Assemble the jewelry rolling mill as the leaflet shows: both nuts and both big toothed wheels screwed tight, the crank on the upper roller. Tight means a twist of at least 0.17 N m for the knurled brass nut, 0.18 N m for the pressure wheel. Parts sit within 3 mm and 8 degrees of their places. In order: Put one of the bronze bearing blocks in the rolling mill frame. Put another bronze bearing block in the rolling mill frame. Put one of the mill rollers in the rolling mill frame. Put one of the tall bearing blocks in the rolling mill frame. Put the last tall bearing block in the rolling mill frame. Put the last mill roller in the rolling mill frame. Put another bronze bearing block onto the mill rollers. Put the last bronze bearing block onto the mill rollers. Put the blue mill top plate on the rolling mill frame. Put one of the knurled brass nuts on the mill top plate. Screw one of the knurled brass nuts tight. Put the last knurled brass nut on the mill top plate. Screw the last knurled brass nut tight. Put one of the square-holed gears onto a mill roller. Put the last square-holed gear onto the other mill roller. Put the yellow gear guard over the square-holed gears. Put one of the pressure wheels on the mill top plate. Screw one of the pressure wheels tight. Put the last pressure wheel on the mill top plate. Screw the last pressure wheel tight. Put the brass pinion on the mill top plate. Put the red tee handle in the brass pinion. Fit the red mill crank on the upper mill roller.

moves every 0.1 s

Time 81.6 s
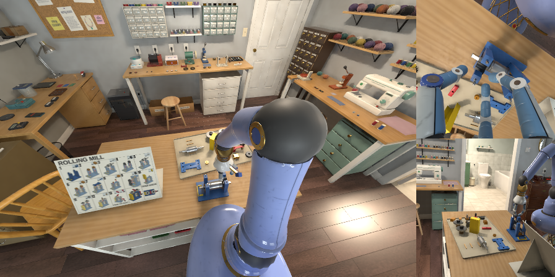C545 R521656338506600500402506480034t500455647i513507647m487508647e530534285

R500473500t500502499
R500484500
hold
R500500501500500500500
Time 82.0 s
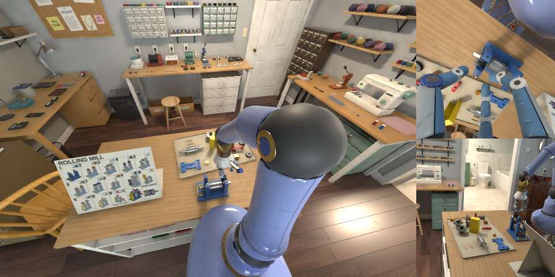C545 R521650338506600500402506480033t500457647i513507647m487508647e531532279

hold
hold
B500494500
B500483500
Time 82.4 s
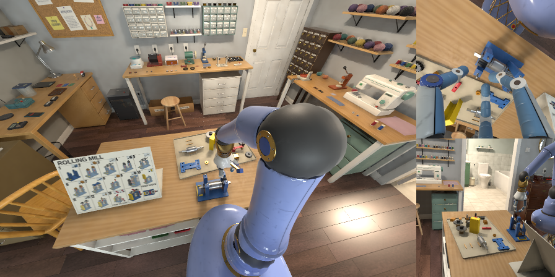C545 R521650338506600500402506480033t500457647i513507647m487508647e531532279

B500472500
B499463500
B499456500
B500452500
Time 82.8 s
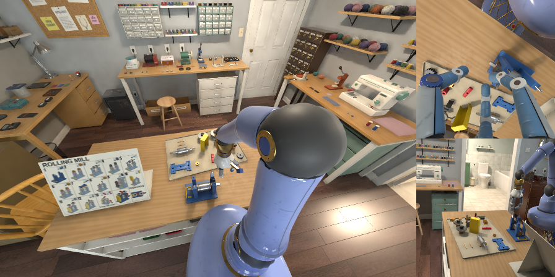C545 R521650338506600500402506480033t500457647i513507647m487508647e529532279

B500451500
B499455500
B499462500
B500470500
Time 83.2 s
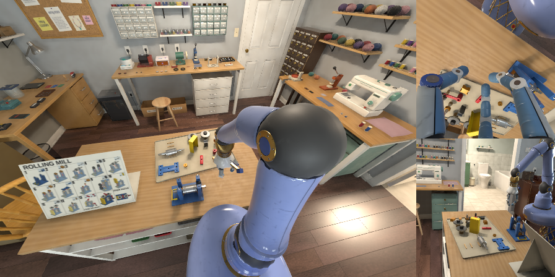C545 R521650338506600500402506480033t500457647i513507647m487508647e531532280

B500481500
hold
hold
hold
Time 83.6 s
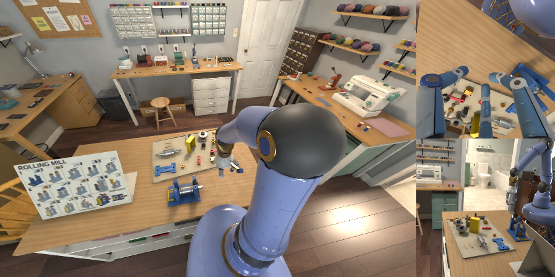C545 R521650338506600500402506480033t500457647i513507647m487508647e531532280

hold
hold
hold
hold
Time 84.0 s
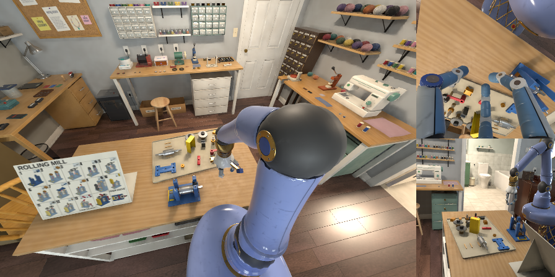C545 R521650338506600500402506480033t500457647i513507647m487508647e531532280

hold
R496502511
R491504524
R485507538
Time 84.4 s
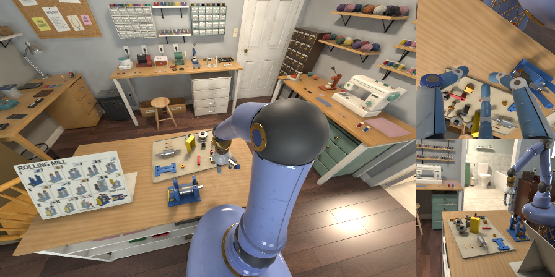C545 R518651345506600500402506480033t500457647i513507647m487508647e530534285

R481508547500501501500
R479510553
R478511555501501502500
R478511556
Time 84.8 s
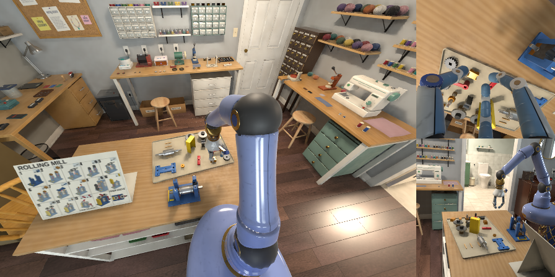C545 R509656367504600499402504481033t500457647i513507647m487508647e526542304

R479511555501501502500
R478512555
R478513555502501502500
R478515555502501502500
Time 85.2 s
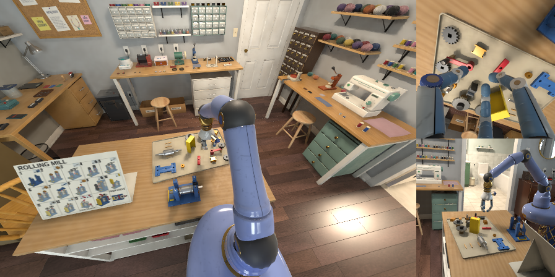C545 R499661391503600499402502483033t500457647i513507647m487508647e521556323

R479516555501501502500
R479518553
R480519549502501501500
R485520537502501501500
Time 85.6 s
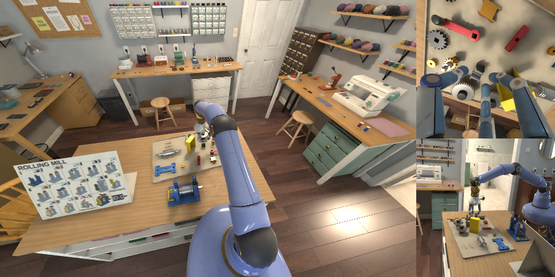C545 R491669413502600498401501484033t500457647i513507647m487508647e515580338

R491518524
R496511512
hold
hold
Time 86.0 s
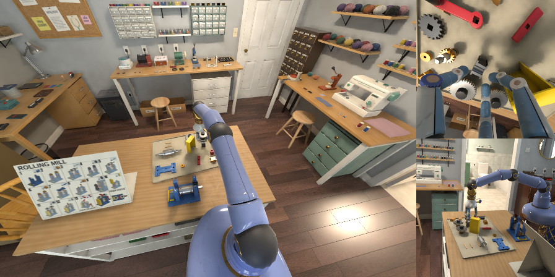C545 R489673417501600499401501484033t500457647i513507647m487508647e513592342

hold
hold
R499508502
R498517503501499500500
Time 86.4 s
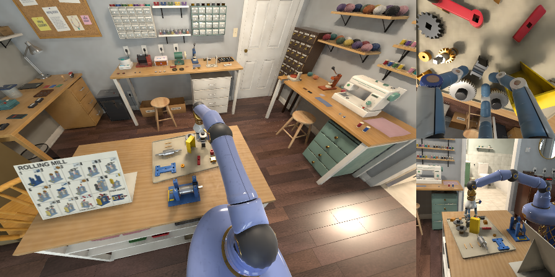C545 R488675418501600500401501484033t500457647i513507647m487508647e513593343

R498523503
R500523501
R502518501
R503510501
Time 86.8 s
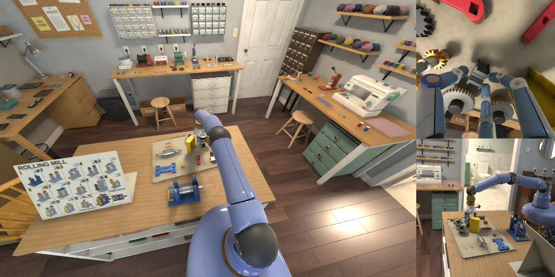C545 R489684418501600500401501483033t500457647i513507647m487508647e512598344

R503504501
hold
hold
hold
Rt500506502
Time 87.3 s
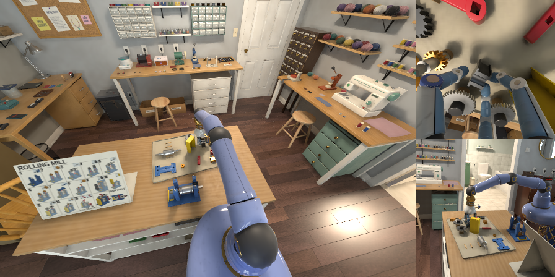C545 R489685419501600500401501483033t500457647i513508647m487508647e513599344

Rt500504503
Rt500504502
Rt500507501
Rt500509500
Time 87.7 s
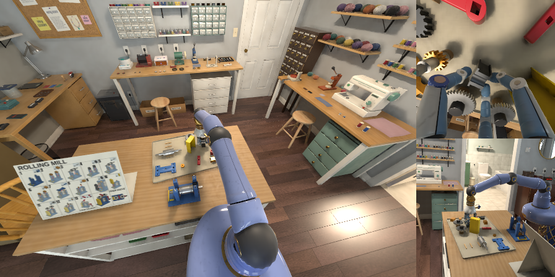C545 R489685419501600501401501483029t500462649i513508647m487508647e513599344

Rt500509500
Rt500509499
Rt500510499
Ri501499500m499499499
